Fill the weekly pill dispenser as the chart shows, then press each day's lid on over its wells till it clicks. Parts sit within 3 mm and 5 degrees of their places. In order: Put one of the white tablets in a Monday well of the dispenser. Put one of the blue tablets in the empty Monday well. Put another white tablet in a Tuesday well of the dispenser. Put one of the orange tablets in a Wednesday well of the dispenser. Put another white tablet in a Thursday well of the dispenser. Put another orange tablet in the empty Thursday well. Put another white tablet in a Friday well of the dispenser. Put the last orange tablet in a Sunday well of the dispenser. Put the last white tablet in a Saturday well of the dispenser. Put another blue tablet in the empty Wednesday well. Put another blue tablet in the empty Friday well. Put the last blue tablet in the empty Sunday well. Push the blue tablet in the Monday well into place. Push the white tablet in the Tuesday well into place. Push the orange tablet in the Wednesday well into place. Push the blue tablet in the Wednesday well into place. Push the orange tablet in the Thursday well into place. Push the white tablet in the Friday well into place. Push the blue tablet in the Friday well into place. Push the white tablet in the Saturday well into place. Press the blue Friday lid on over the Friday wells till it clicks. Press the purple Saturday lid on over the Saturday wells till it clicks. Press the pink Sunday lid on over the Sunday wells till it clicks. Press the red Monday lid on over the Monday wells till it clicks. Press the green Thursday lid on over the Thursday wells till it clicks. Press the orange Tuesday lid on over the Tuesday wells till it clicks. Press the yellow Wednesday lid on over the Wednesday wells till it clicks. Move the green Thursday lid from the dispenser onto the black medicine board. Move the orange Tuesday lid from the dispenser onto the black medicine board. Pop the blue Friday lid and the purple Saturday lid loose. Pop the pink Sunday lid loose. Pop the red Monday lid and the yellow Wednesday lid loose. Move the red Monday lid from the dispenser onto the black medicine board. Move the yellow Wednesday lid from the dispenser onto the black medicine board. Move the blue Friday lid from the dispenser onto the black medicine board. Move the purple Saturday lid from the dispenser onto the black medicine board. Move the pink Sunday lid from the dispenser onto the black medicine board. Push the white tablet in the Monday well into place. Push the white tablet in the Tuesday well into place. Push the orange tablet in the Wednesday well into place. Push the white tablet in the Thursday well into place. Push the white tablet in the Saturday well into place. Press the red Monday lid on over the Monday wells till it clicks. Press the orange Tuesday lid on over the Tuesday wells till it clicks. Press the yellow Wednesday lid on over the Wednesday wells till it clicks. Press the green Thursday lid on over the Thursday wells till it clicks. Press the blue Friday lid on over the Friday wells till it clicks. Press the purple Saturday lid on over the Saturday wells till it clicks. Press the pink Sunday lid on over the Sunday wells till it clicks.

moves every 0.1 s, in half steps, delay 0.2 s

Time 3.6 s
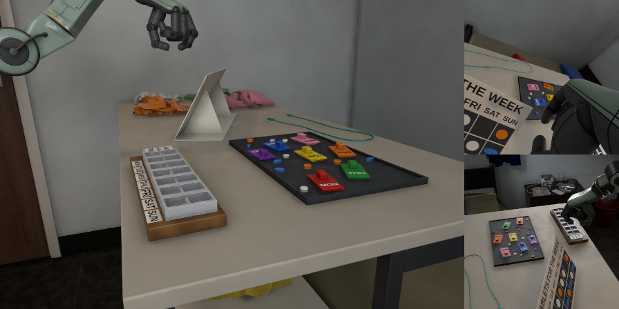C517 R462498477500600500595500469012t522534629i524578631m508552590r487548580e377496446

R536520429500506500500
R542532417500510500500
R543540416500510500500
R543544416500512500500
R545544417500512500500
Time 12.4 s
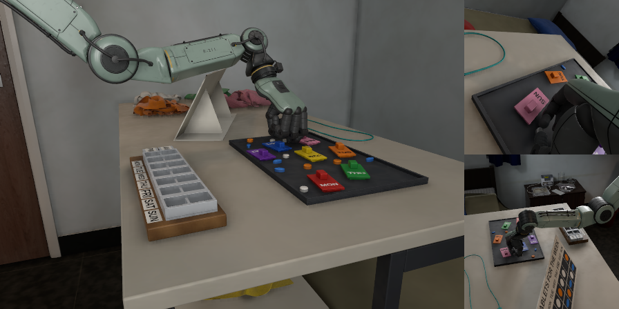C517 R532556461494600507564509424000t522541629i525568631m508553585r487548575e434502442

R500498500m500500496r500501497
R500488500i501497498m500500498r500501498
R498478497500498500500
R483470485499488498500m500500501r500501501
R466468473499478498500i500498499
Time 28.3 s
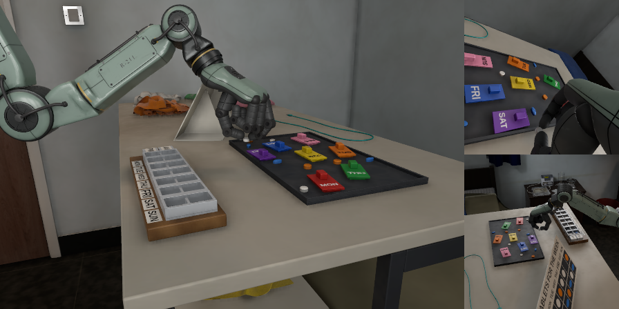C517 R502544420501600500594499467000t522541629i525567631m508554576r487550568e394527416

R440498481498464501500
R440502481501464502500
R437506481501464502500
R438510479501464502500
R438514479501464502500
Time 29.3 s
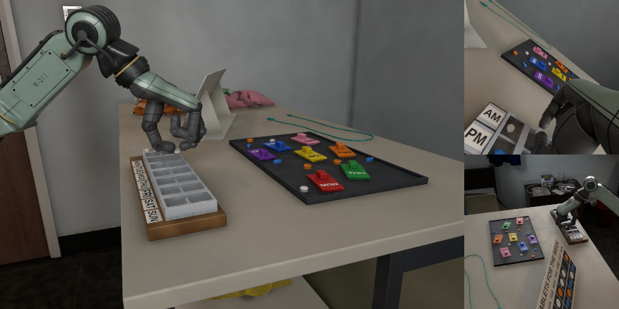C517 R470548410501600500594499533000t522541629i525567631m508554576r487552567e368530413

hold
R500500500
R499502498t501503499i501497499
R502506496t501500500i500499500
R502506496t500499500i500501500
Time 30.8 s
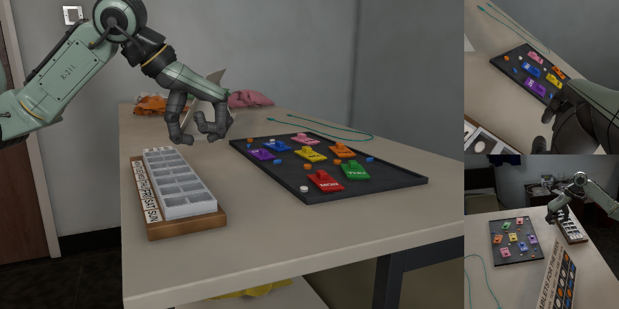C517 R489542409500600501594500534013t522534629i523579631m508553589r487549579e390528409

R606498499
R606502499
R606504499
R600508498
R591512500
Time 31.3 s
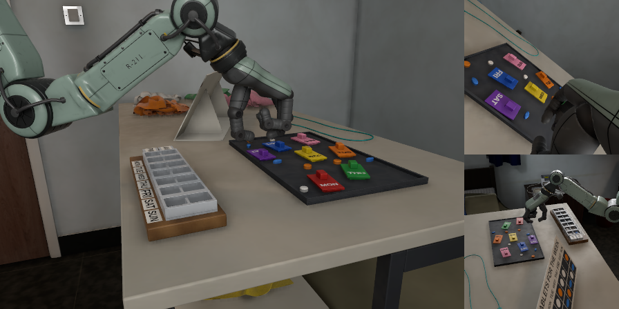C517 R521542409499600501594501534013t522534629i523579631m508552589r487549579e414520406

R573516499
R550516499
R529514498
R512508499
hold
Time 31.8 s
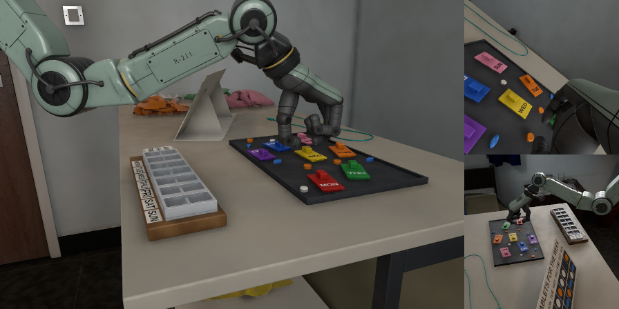C517 R536546408499600501594501534013t522534629i523579631m508552589r487549579e427512405

hold
R498524501499500498500
R498546501
R498546501
R500530500
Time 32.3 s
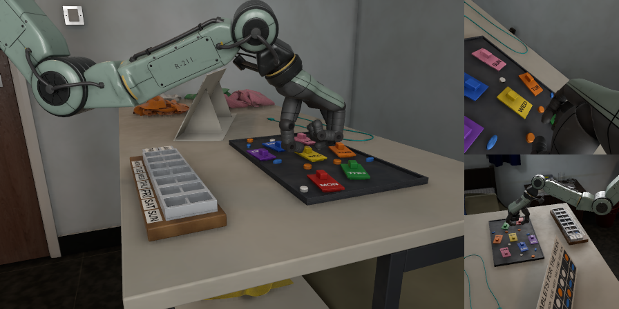C517 R536551409500600500594500534013t522534629i523579631m508552589r487549579e426513405

R498520501
R500512500
hold
R500500500
hold
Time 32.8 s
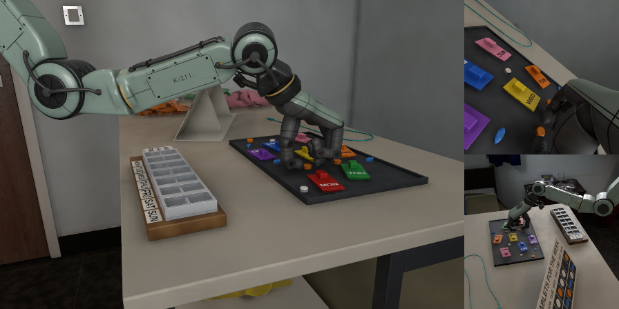C517 R536556409500600500594500534013t522534629i523579631m508552589r487549579e425513405

hold
Rt500504500i500496500
Rt500507500i500495500
Rt500510500i500495500
Rt500502500i501494500
Ri501494500
Rt500498500
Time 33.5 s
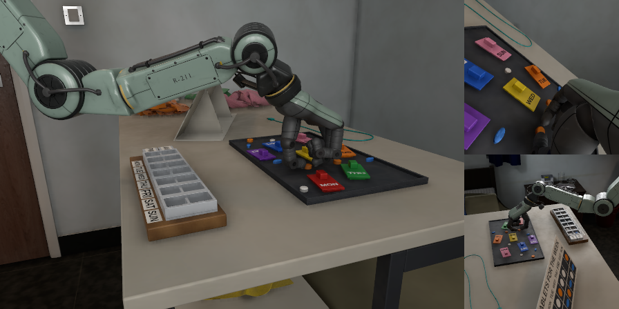C517 R536556409500600500594500534002t522542629i524573631m508552589r487549579e425514405

Rt500501500
Rt500500499
Rt500501498i500497498
Rt500503498i500496498m500500497r500500498
R500494500m500500496r500500496
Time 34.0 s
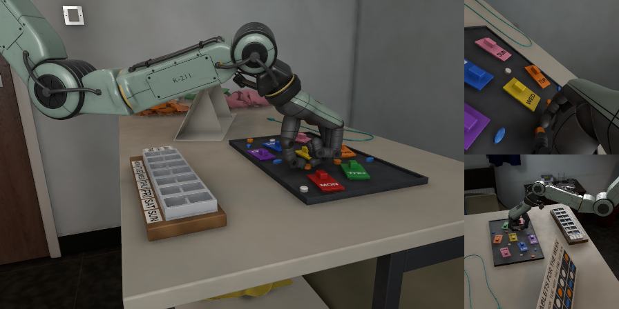C517 R536556409500600500594500534002t522540628i524569631m508552589r487549579e425514405

R500482500t501505498i501495498
R486472498t501506498m500500496r500500497
R465468497t501507498i501494498m500500496r500500497
R439468494i501494497m500500496r500500497
R417470491m500500496r500500497
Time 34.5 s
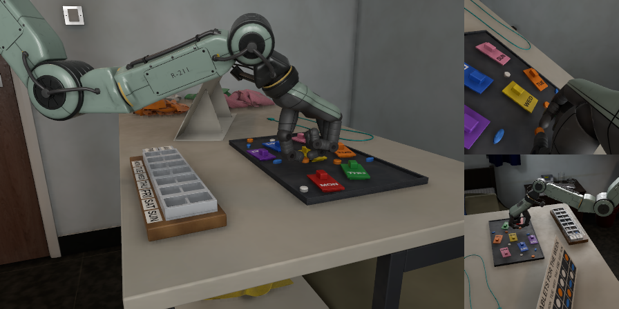C517 R532551408501600500594499534002t522540629i524568631m508552583r487549574e423515405

R403474489m500500496r500501497
R397480489t500506497r500501497
R397484489i501495497m500501497r500501497
R399490487t501505497r500501498
R398496486i501495498m500501498r500501498
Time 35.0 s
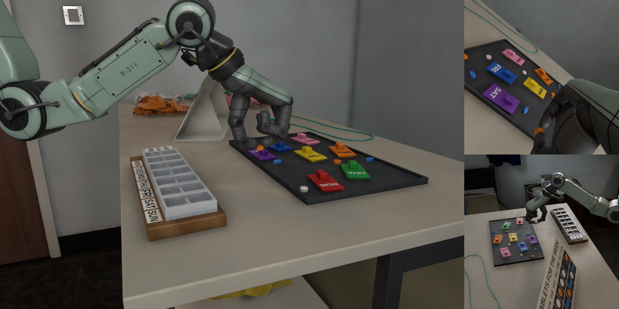C517 R507544406502600500594499534002t522540629i524568631m508553578r487550569e403524406

R397502484r499502499
R401510483t500506497i501495497
R411518483i501494497
R429522484
R450522488
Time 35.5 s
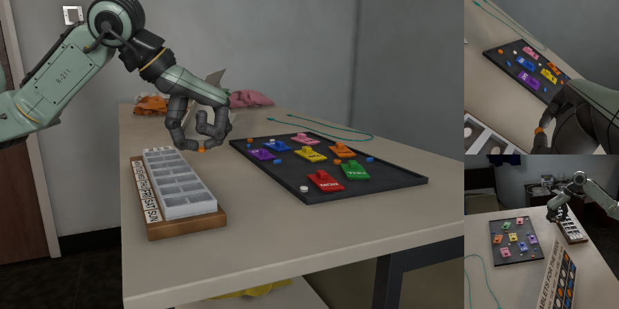C517 R480545402501600500594499534002t522540629i524568631m508554576r486552568e381530409

R471516492
R489508496500500503500
R497502500
hold
hold
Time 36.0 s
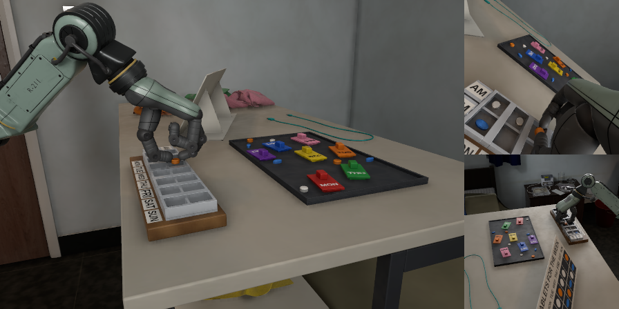C517 R472548400500600500594500534002t522540629i524568631m508554576r486552568e374530411

R502504499t500503499i500497499
R503506500t501500500i500499500
Rt500499500i500501500
hold
R500490500t500498500i500502500
R502478503t500496500i499506500m500499506r500498505
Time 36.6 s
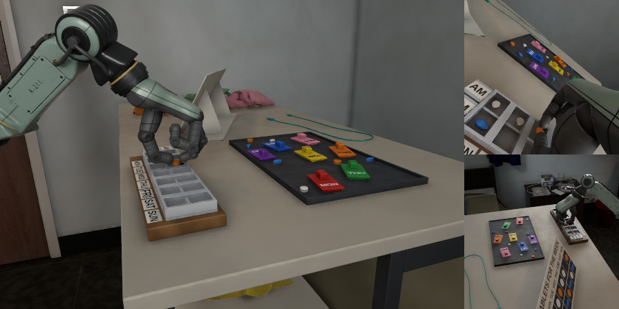C517 R473549400500600500594500534003t522539629i524569631m508554576r486552568e374530411

R517474522t500493501i499509499m500498509r500499506
R534476544t500495500i499508499m500498509r501499506
R552480563t500498500m500500507r501499506
R563486575m500501505r500498505
R568490581r500498504
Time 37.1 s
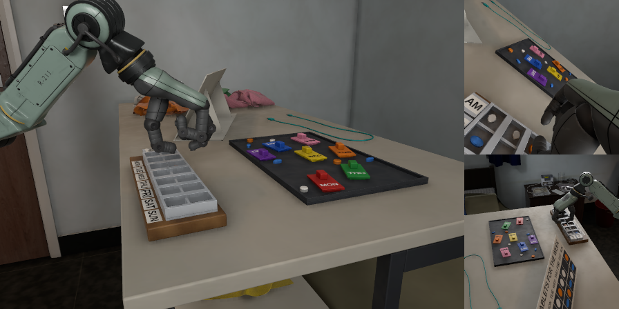C517 R480543409500600500594500534013t522533629i523578630m508551586r487550575e381530410

R568494584r500499503
R568496584m500500501
R569498583
R571500584
R569502586
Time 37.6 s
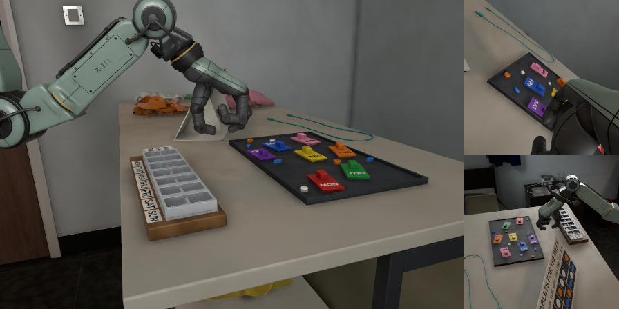C517 R497541429499600499594501534013t522533629i523579630m508552589r487548580e398526414

R568506584
R567508580
R563510575
R557512567
R542516551
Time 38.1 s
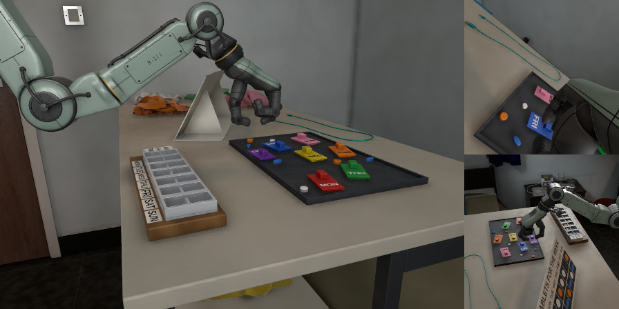C517 R518543454499600500594501534013t522533629i523579630m508552589r487548580e414519423

R527516532
R514508515
R504502502
hold
hold
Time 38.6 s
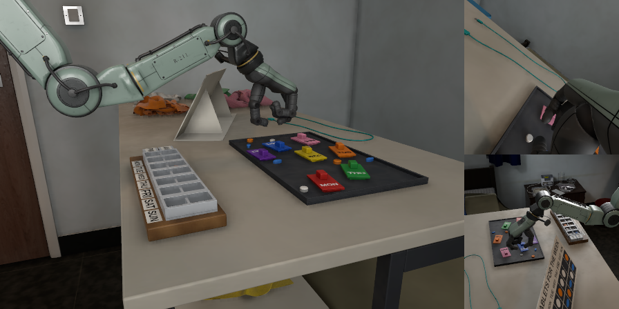C517 R525546462500600500594501534013t522533629i523579630m508552589r487548580e419516426

hold
R500500500
R500514500
R503536500
R503546500
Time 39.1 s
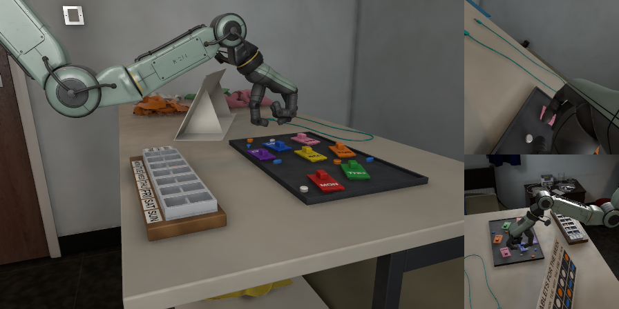C517 R525547462500600500594500534013t522533629i523579630m508552589r487548580e419517426

R500538500
R500524500
R500514500
hold
hold
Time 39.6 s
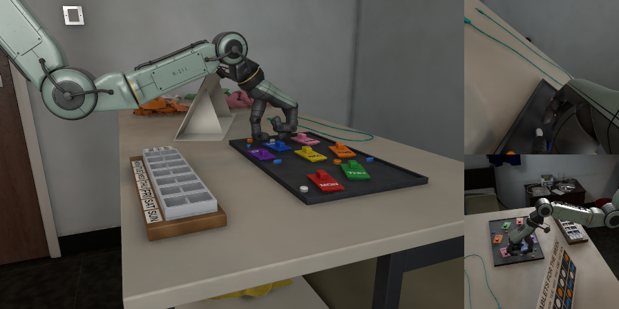C517 R525556462500600500594500534013t522533629i523579630m508552590r487548580e417518426

R500500500
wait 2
Rt500504500i500497500
Rt500505500i500495500
hold
Ri501495500
Rt500501500i501495500
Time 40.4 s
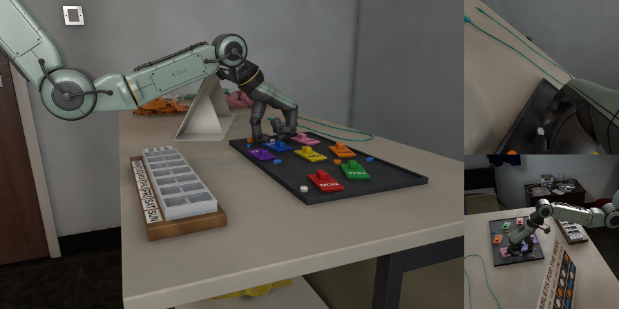C517 R525556462500600500594500534008t522537629i523576631m508552589r487548580e417518426

Rt500501500i501495500
Rt500502500i500496500
Rt500503500
Rt500504500
Rt500505500
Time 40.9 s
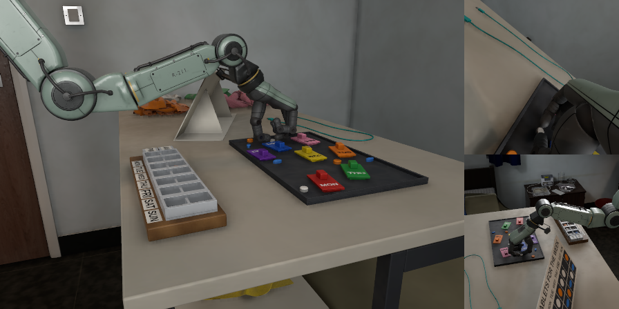C517 R525556462500600500594500534002t522540629i524569631m508552589r487548580e417518426

Rt500501499i500497499r500500499
Rt501503498i501495498m500500497r500500497
Rt501504497i501493497m500500496r500500496
hold
R500494500t500507497i501493497m500500496r500500496
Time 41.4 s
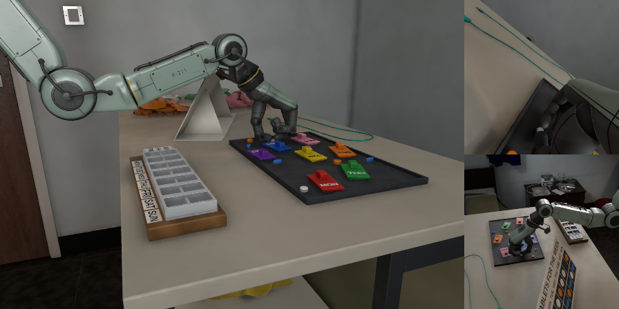C517 R525556462500600500594500534000t522541629i524568631m508552587r487548577e417518426

R500484500i501494497m500500496
R493474488m500500496r500500497
R481472466t501506497m500500496r500501497
R469474443m500500496r500501497
R459474425i501495497m500500496r500501497
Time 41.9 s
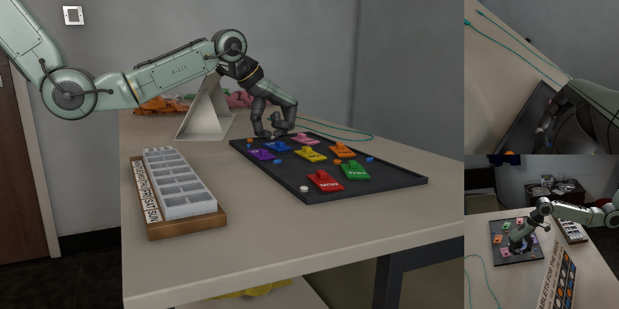C517 R524552460500600500594500534000t522541629i524568631m508552582r487548573e416518424

R454478414r500501497
R451482411t501505497m500501498
R451484411m500501498r500501498
R451486411r500502499
R450490410t501507497m500501499
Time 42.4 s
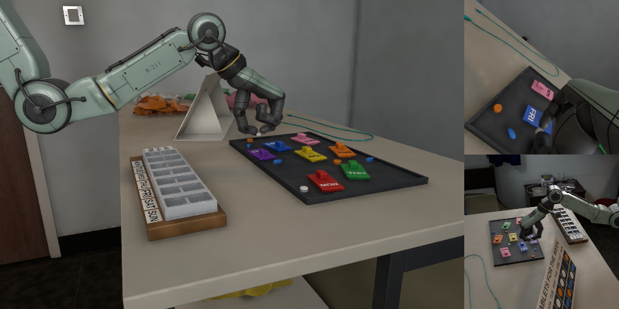C517 R512546438501600500594499534000t522541629i524567631m508553577r487550568e405524415

R447492409i501494497
R446494411
R446496411
R442500413
R441506414
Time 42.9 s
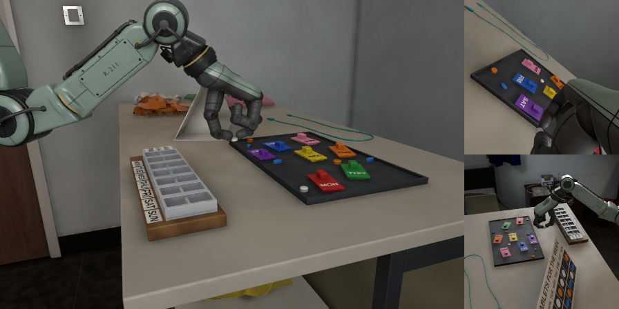C517 R497543414501600500594499534001t522541629i524567631m508554575r487552568e394527409

R441510421
R443516433
R451520450
R460520468
R474516482
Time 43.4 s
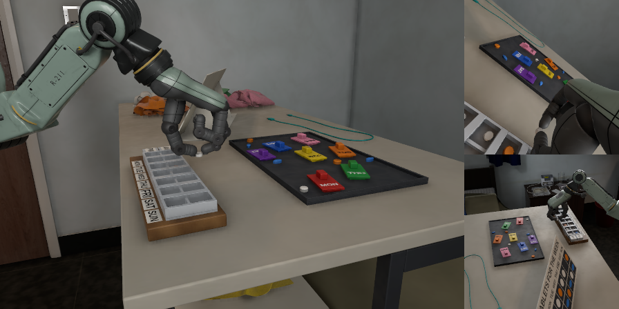C517 R480546392501600501594499534001t522541629i524567631m508554575r487552568e383529407

R489508493
hold
Rt501506497
hold
R501502502t500503499i500497499
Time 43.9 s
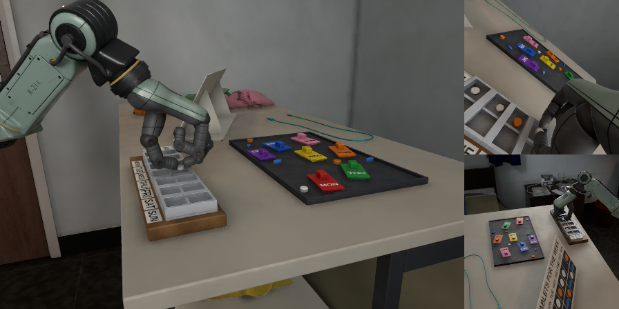C517 R476548390500600500594500534001t522541629i524567631m508554575r487552568e380530408

R503504500t499500500i500500501
R503504500t500499500i500501500
hold
R500494500t501498500i500503499m500500501r500499501
R500484500t500495500i499507500m500499506r500498506
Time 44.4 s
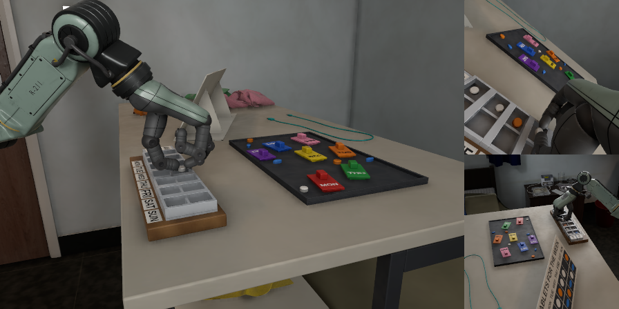C517 R477549390500600500594500534002t522540629i524568631m508554575r487552568e380530408

R514476505t500492501i499509500m500498509
R538474513t500494500i499508500m500498509r500499506
R567478521t500498499m500500507r500499506
R588484528m500500505r500499506
R596488532r500499504
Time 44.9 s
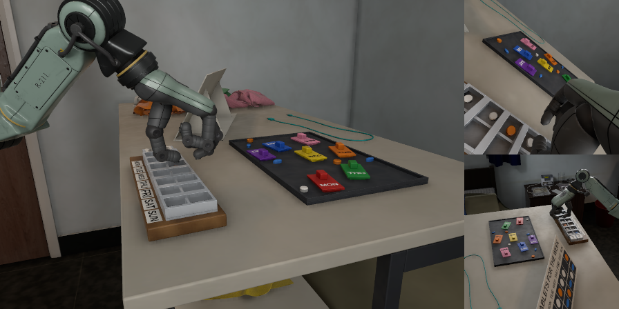C517 R482544392500600500594500534013t522533629i523578631m508552585r487550574e389528405

R600490534m500500502
R601494535
R601496533
R601498533
R603502534
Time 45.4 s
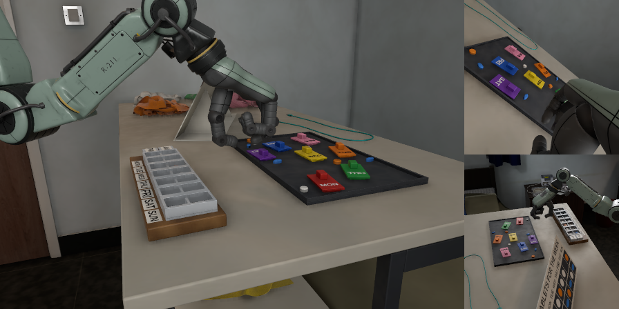C517 R509542401499600500594501534013t522534628i523579631m508552589r487548579e411521404

R603504534
R601506533
R596508532
R588512528
R571514523
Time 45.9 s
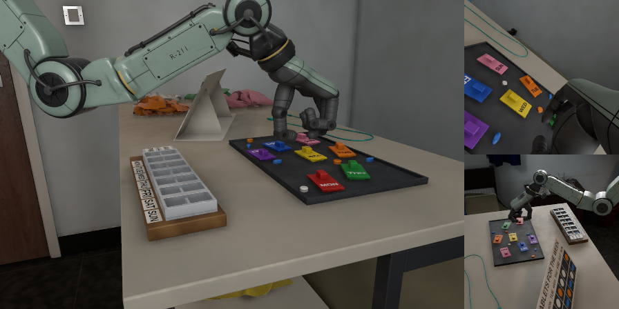C517 R538543410498600500594501534013t522534628i523579631m508552589r487548579e432508405

R551514516
R530512509
hold
hold
hold
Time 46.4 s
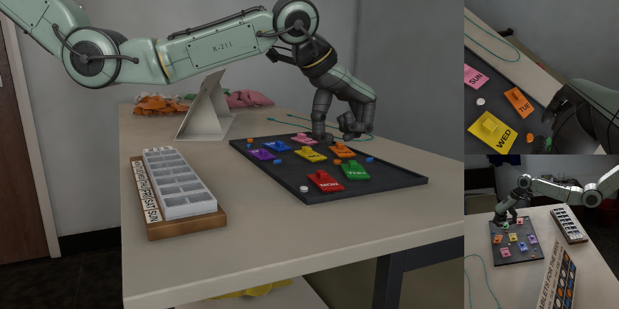C517 R553546415499600500594501534013t522534628i523579631m508552589r487548579e441500407

hold
R502526499
R502548499
R500546500
R500530500
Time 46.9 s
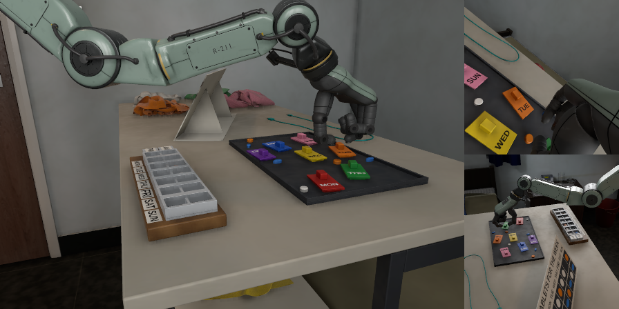C517 R553550415500600500594500534013t522534628i523579631m508552589r487548579e441501407

R500518500
R500510500
R500504500
hold
hold
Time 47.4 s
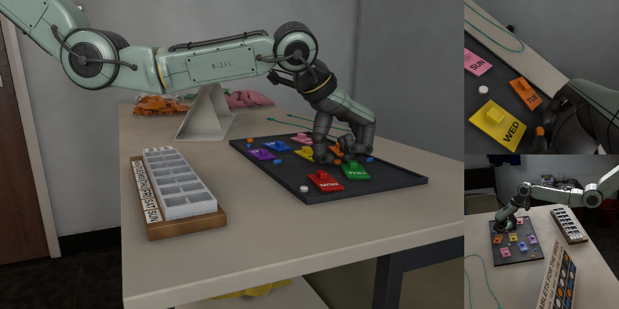C517 R553556415500600500594500534013t522534628i523579631m508552589r487548579e440501407

hold
Rt500503500i500496500
Rt500507500i501495500
Rt500509500i501495500
Rt500502500i501495500
Rt500499500i500495500
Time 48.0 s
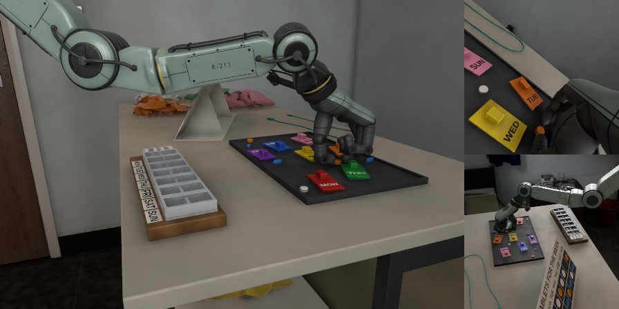C517 R553556415500600500594500534004t522540628i524574631m508552589r487548579e440501407

Rt500499500i500496500
Rt500501500
Rt500504500
Rt500501499i500498499
Rt501502499i501496498m500500498r500500498
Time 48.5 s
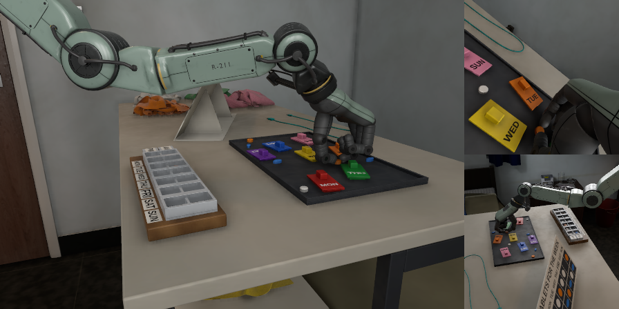C517 R553556415500600500594500534001t522541629i524570631m508552589r487548579e440501407

R500494500m500499496r500500496
R500484500t501504498i501495498
R488474497t500505498m500500496r500500496
R463470488t500506498i501495498m500500496r500500497
R440472481t500507497i501494497m500500496r500500497
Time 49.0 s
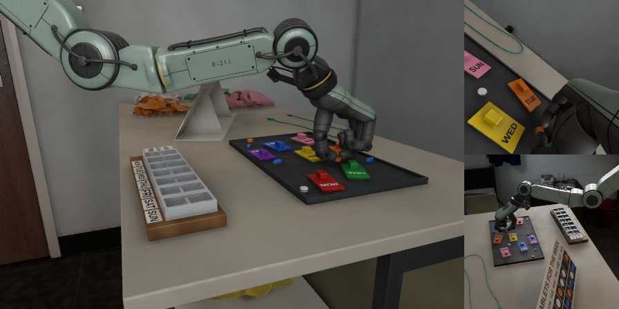C517 R551552414500600500594500534001t522540629i525569631m508552584r487549574e439502407

R423476476m500500496r500501497
R415478472
R408482470m500500496r500501497
R403484469
R400488469m500501497r500501497
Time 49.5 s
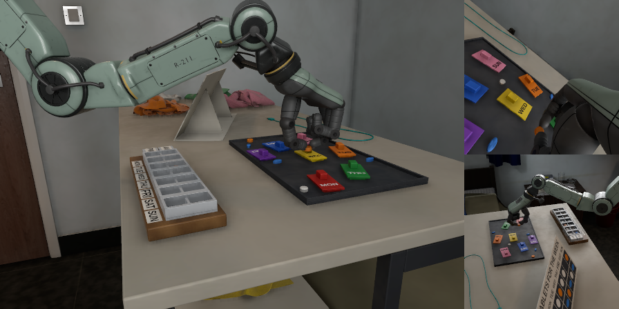C517 R528545407501600500594499534001t522540629i524569631m508552578r487550570e422515405

R400490469
R400494466
R400498466t501507497m500501499r500501499
R401500468
R401504468
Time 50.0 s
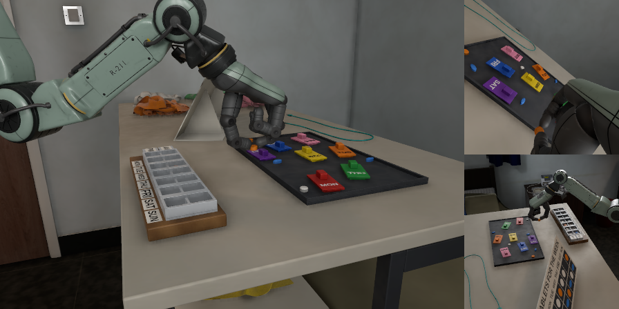C517 R503543399501600500594499534002t522540629i524569631m508553576r487551568e402525404

R400508466
R403514467
R413518469
R426520474
R444518480
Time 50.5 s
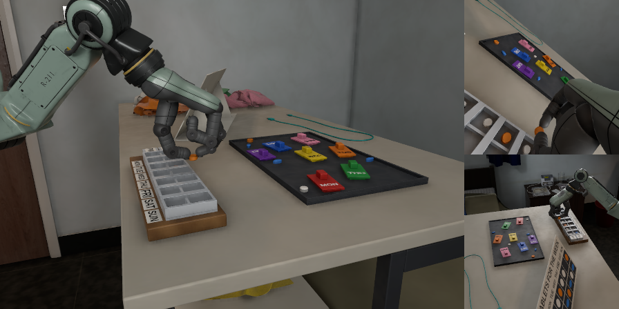C517 R477545390501600500594499534002t522541629i524569631m508554576r487551567e381530407

R462514487
R482508494t501506497i501495498
Rt501504498i500496499
Ri500497499m500500502r500500502
R500500500m500500503r500499503
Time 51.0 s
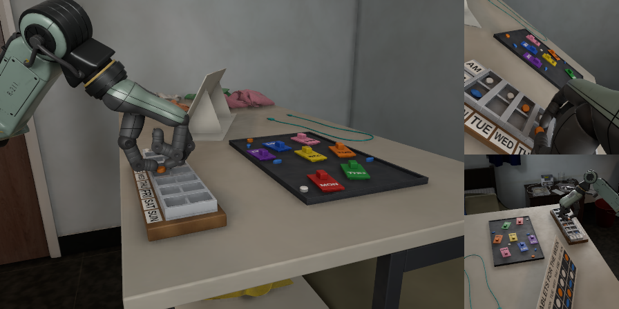C517 R468548387500600500594500534002t522541629i524569631m508554576r487551567e375530410

R498502501t500502499i500498499m500500502r500499501
R500504500t500501500i500499500m500500499r500500499
R500506500t500499500i500501500m500500498r500501498
R500504500m500500498
R500498500t500498500i500502500
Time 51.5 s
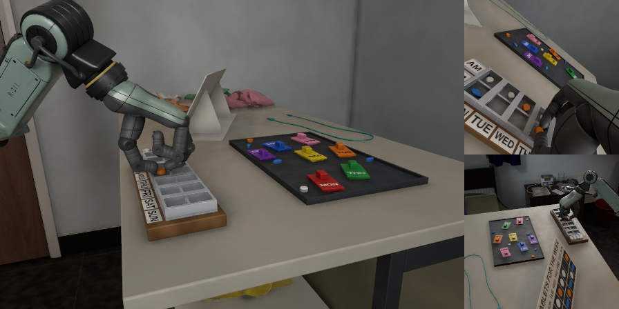C517 R468549387500600500594500534002t522540629i524569631m508554577r487551568e375530410

R500486500t500496500i499506500m500499505r500498504
R508476507t500493500i499508499m500498508r500497507
R530474522i499507499m500498509r500497508
R552478538t500497500m500500507r500499507
R571484552i500502500m500501505r500500505
